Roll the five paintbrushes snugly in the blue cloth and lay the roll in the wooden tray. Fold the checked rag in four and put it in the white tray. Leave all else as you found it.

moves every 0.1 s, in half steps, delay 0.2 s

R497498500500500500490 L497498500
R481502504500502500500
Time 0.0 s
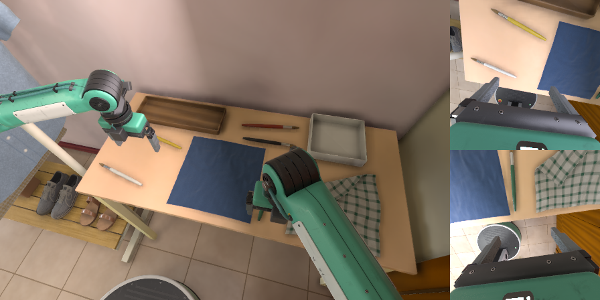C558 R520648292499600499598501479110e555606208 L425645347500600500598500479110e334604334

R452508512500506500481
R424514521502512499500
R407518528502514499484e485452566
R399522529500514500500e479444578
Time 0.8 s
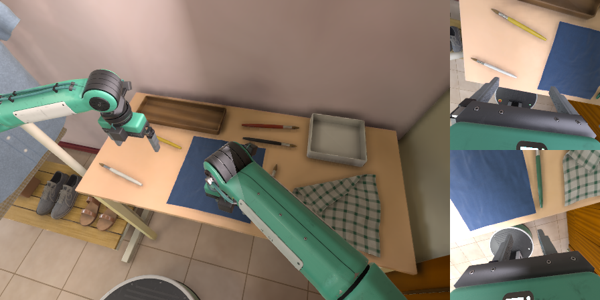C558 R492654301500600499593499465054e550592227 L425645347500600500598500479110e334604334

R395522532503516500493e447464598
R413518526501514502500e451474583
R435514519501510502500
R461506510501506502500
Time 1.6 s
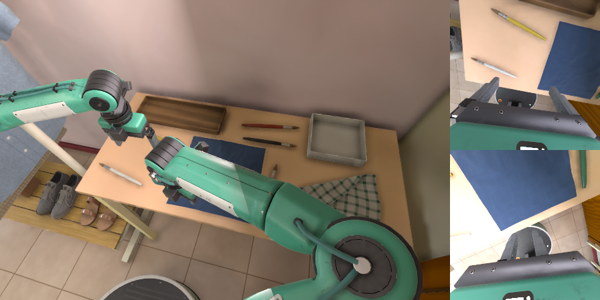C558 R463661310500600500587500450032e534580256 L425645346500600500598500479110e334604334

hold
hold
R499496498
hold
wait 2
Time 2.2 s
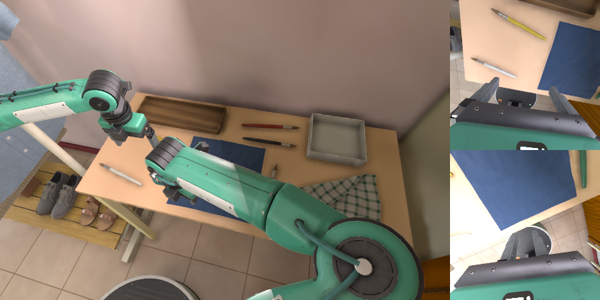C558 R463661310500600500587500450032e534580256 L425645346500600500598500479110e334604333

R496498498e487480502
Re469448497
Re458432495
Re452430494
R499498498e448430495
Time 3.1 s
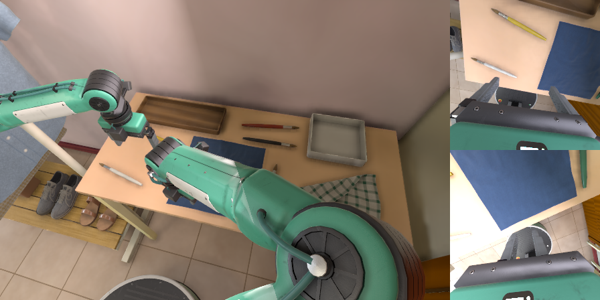C558 R463661310500600500587500450032e520559253 L425645346500600500598500479110e334604334

hold
hold
hold
hold
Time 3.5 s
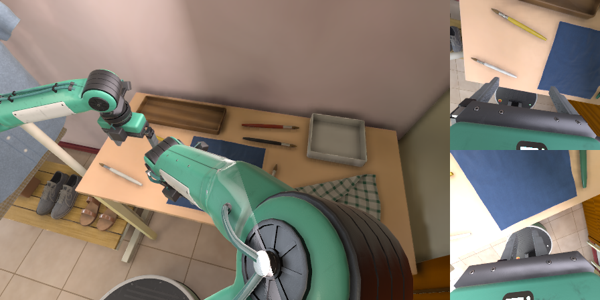C558 R463661310500600500587500450032e513552252 L425645346500600500598500479110e334604334

B500499500
B501493502
B502483505
R504500499500500500500 B504472508
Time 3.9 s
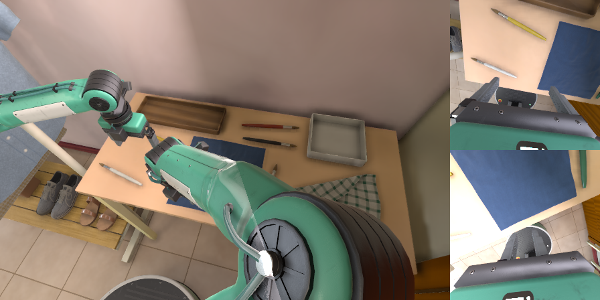C558 R463661310500600500587500450032e514552252 L425645346500600500598500479110e334604334

R506500498 B505461510
B506452513
B507447515
B509441516
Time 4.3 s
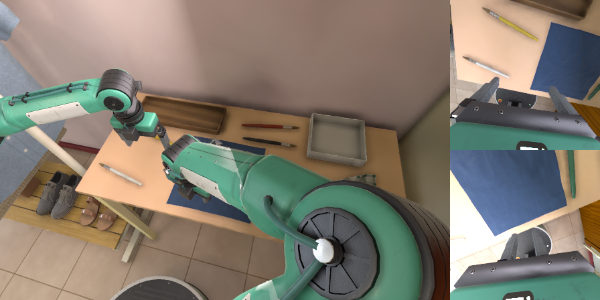C558 R474661311500600500588500453032e524552254 L435645346500600500598500482110e343604331

B509437517
B509435517
B509436517
B508438517
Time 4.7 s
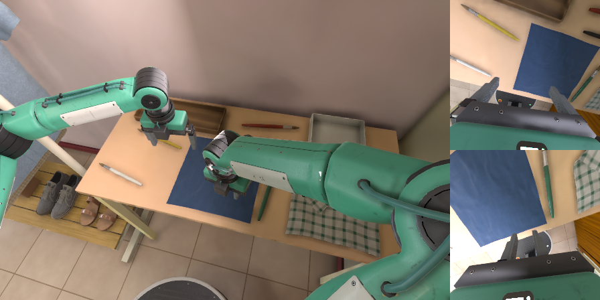C558 R496661313500600500590500457032e547552259 L455645347500600500599500487110e363604327

B508442516
B507447515
B506454512
B505461510
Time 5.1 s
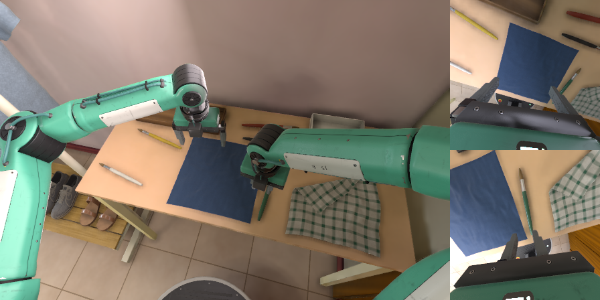C558 R518661317500600500592500462032e572552265 L475645348500600500600500492110e384604324

B504472508
B502482505
hold
hold
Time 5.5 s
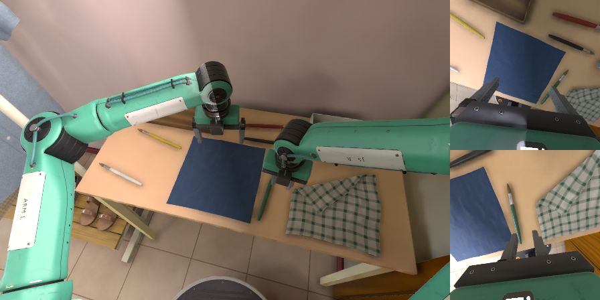C558 R530661319499600500593500464032e587552270 L487645350500600500600500495110e397604322

hold
hold
hold
hold
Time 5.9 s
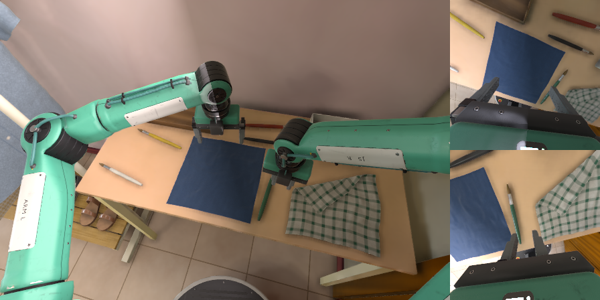C558 R530661319500600500594500465032e589552271 L486645349500600500600500495110e399604322

hold
hold
R496502501e502510510 L471506496500490500494
R494504502e506516515 L441514495500480500484
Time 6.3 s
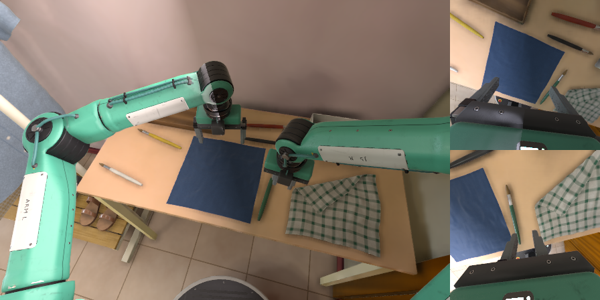C558 R530661319500600500593500464032e589552270 L487645349500600500600500495110e399604322

R492506503e508520519 L416522495500472500500
R491508504e507520520 L401526494500466500490
R490508507e503520522 L392528492500462500500
R490508507e503520522 L392528492500462500491
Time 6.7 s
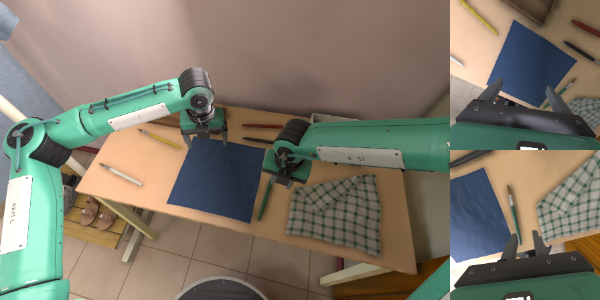C558 R529662320500600500594500465032e590555272 L473649349500600500599500512085e388606320

R491512509e502522523 L393528494500462500500
R490514507e500524524 L393528494500462500490
R489512508e499522523 L395526493500464500500
R490512507e500524524 L394528491498464501490
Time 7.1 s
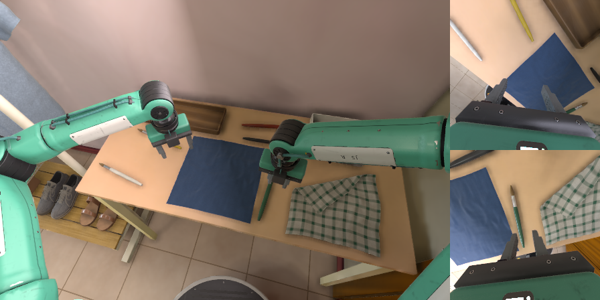C558 R527665322500600500593500464032e591559277 L449655348500600501592500540066e367610312

R490512507e502524523 L393528494498462501500
R491512509e500522522 L396528494500462500490
R493510507e501524519 L395528493500462500500
R493508505e504522517 L395526493500464500491
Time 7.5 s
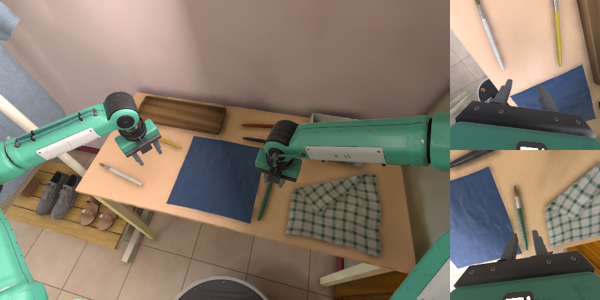C558 R525668324500600500593500464032e591563281 L426662347500600500576500565046e348614300

R495508503500502500500e506522515 L396526494500464500500
R495504503e505522514 L406526495498466501496
R497506502e506522513 L426520495500472503500
R498504501e507520510 L449512497501482502500
